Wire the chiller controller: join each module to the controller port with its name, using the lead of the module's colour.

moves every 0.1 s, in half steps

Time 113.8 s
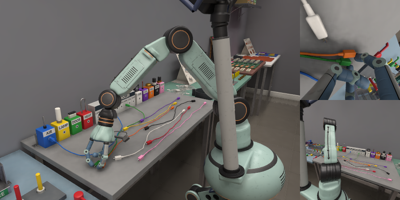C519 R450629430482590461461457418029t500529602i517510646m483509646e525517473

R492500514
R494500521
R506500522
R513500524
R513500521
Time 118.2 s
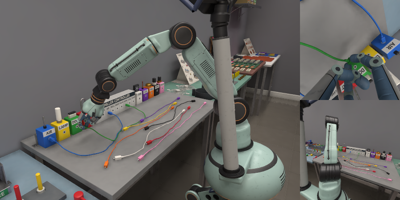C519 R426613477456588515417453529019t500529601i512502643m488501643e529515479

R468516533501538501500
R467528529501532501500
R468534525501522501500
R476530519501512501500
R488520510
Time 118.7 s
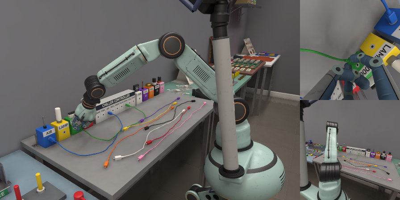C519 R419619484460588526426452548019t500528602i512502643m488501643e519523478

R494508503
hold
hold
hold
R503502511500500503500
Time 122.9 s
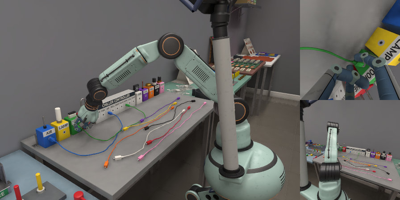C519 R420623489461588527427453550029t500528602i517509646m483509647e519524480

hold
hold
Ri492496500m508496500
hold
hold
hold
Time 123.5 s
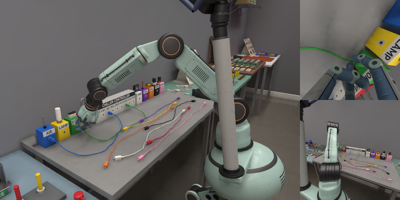C519 R420623489461588527427453550020t500528602i511506647m489507647e519524480

Ri498499500m502499500
hold
Ri497499499m502499499
Ri496499499m503498499
Ri495498498m504498498
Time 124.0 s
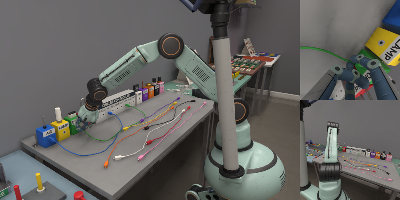C519 R420623489461588527427453550017t500528602i509505647m491505647e519524480

Ri495498498m505498498
Ri494498497
Rm506498497
Rt500500499i494499497
R496500502t500500498m507498496
R492500506
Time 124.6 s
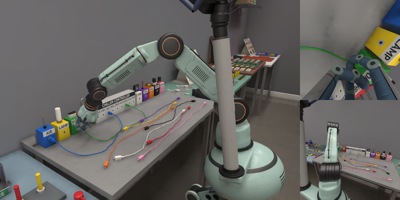C519 R420623489461588527427453550015t500528601i509504646m491504646e519524480

R489498509
R489498509
hold
R496500504t500500502i500504501m500506502
R496500504500500500500i499508502m499510504
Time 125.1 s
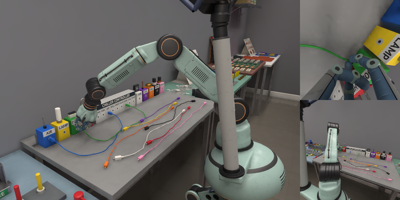C519 R419623490462588527427453550014t500528601i509501646m492500645e518525480

Ri499511502m498515505
Ri498514502m499518505
Rt500500498i494510500m504514501
Ri484497491m515500492
Rm516498491
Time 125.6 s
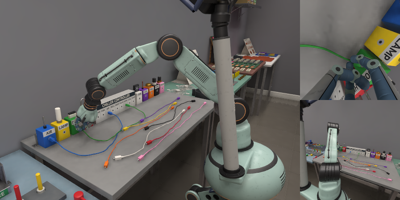C519 R419623490462589527427453550016t500528600i508503646m490504647e518525480

Ri485497491
Rt500500501i488501495m515501493
Ri491502496m513503494
Rt500500502m513504495
hold
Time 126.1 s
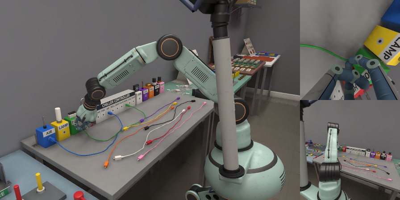C519 R419623490462588527427453550013t500528602i507502644m491502646e518525480

hold
hold
hold
hold
R494492503
R495488506
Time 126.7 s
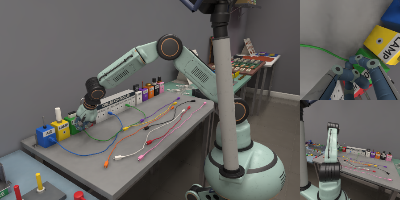C519 R418622490462588527427453550013t500528602i507501644m492501646e518525480

R489490509
R483496512
R481500515
R482500513
hold
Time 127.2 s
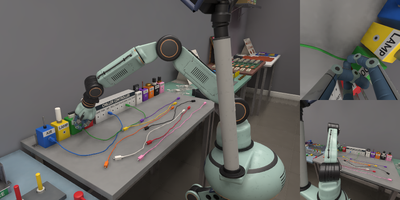C519 R417621492462589527427454550014t500528602i508496643m493496643e517526481

R486502509
Rt500500499
Rt500500498
hold
R489498509
R489494509
R486494509
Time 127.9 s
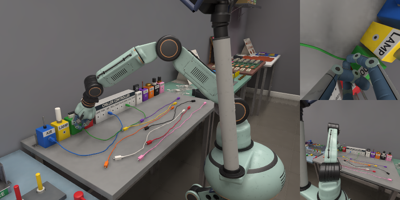C519 R416621492462589527427454550015t500528600i508495642m493494643e517526481

R487494507
R496494502
R504494496
R510494493
R510494490
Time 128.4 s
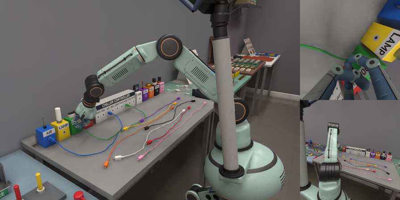C519 R418621492462589527427454550013t500528601i508500645m493500645e518524480

R507496493i488502495m511504496
Ri489498494m512500494
Ri491500496m509501496
R500500500t500500501
Ri491500496
Rt500500502
hold
R501500499
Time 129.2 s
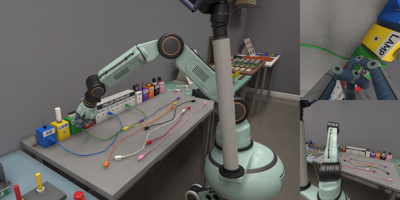C519 R419620491462588527427453550013t500528602i506505645m495505645e519524480

R507498496
R510496493t500500499
R507498496t500500498
hold
hold
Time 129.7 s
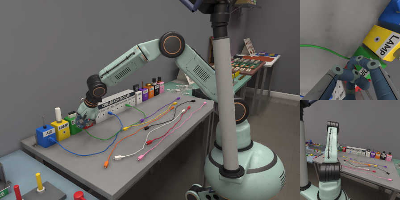C519 R420620490461588527427453550013t500528601i506505645m495505645e520522480

hold
Rt500500501i511505502m489504501
hold
Rt500500502m490504501
Rt500500501i505502501
hold
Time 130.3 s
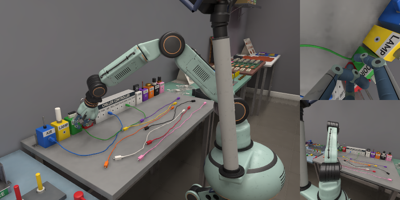C519 R420620490462588527427453550027t500528602i516509647m485509646e520523480

Rt500500499
Rt500500498
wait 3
R507482498500498497500t500500501
R516464498500494497500t500500502
R527452515500482500500
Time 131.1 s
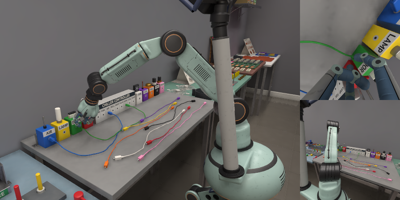C519 R421617489462589527426454549028t500528601i516509647m484509647e523520480

R536450534500470500500
R541454550499466499500
R543460554499464499500
R543466557499462499500
R547472558501460499500
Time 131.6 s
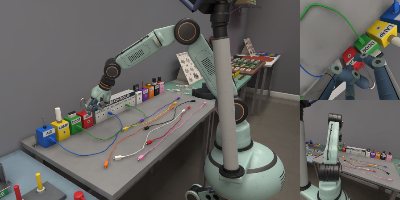C519 R432604501456589512414454524028t500528602i516509647m484509647e538510488

R551482554501462499500
R557490551500462497500
R559498548500462497500
R563504544501460499500
R563510538501460499500
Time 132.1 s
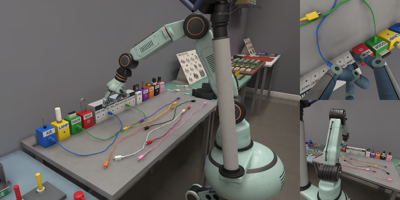C519 R448602514455589497411455492028t500528602i516509647m484509647e549505492

R565514534501462499500
R566520532500462497500
R565522531500460497500
R563524529501460499500
R564524528501462499500
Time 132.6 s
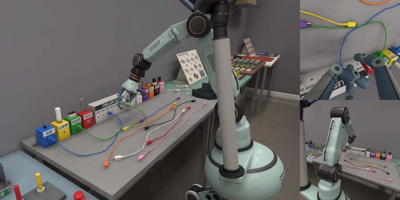C519 R466607523460590481419456461028t500528602i516509647m484509647e553504496

R564524528501462499500
R564524528503460497500
R565524531503460497500
R562522531501462499500
R560522532501462499500
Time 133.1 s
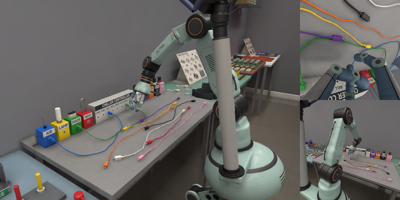C519 R483613530470590469438457435028t500528602i516509647m484509647e554505501

R557522532501464499500
R546516527501472499500
R533512520501482499500
R517506511
R504502504500498497500
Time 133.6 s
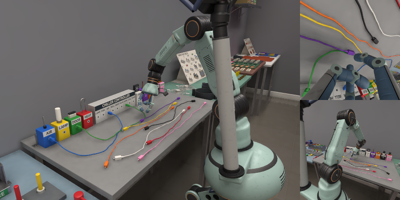C519 R494617536477591464453458422028t500528602i516509647m484509647e553507506

hold
R499500499
R499502499
R491514495
R486530489500502500500
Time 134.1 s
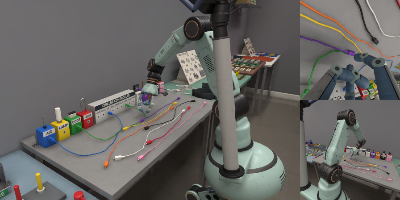C519 R494618536478591464453458422028t500528602i516509647m484509647e552507506

R486544489
R490550493
R496540496500502500500
R499524499
R500512500
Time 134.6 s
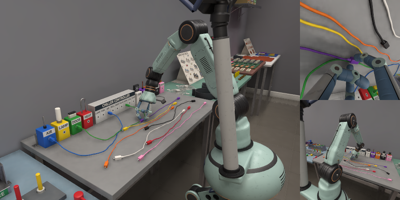C519 R491629534478591464452458423028t500528602i516509647m484509647e547511510

hold
hold
hold
Ri485492494m515492494
Ri483490490m517490490
Ri483490490m517490490
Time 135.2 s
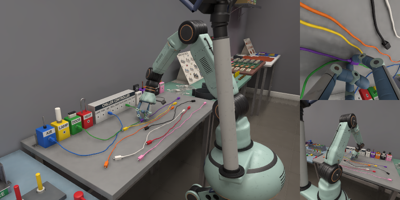C519 R492629534478591464452458423022t500529602i513507645m488507645e547511510

Ri482493489m518492489
Ri482496490m518496490
Ri482498491
Rm517498491
Rt500500499
Rt500500498
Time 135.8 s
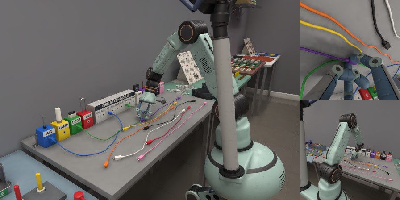C519 R491629534478591464452458423019t500528602i512501644m488501643e547511510

hold
hold
hold
R501486499500504500500
R503470497500510500500
R506462497499520501500
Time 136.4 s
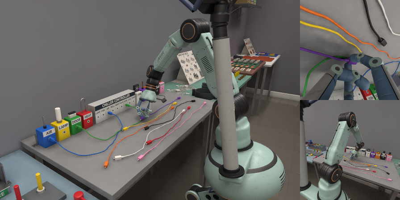C519 R492625534476591466448458426019t500528600i512501644m488501643e549510508

R507462496499530501500
R506460500500536500500
R504460504500536500500
R500464511499536501500
R498468517499536501500
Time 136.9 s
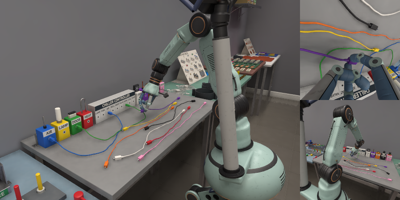C519 R492616535466590474429457445019t500528600i512501644m488501643e557503500

R495474523499536501500
R492480529500536500500
R491488530500536500500
R488492533500536500500
R488496533499536501500
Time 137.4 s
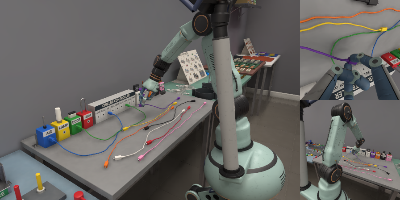C519 R490611544458590488414457475019t500528600i512501644m488501643e560502498

R488500533500536503500
R488500533501536501500
R487500534500536500500
R485500533500536500500
R485502533501536501500
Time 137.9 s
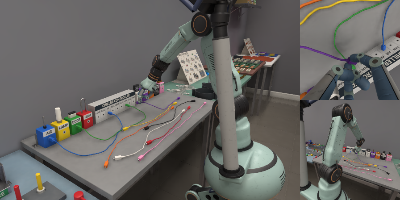C519 R486611553456590503410456505019t500528600i512501644m488501643e559502499

R484504532501536501500
R484506532501536501500
R482508530501536501500
R481510529500538500500
R481516526500538500500
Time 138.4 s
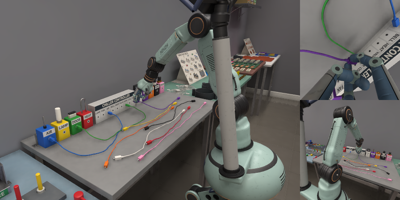C519 R481613562459590518418455535019t500528600i512501644m488501643e556504501

R479520525501536501500
R475526523501528501500
R474532522499520501500
R479528516499512501500
R489518509
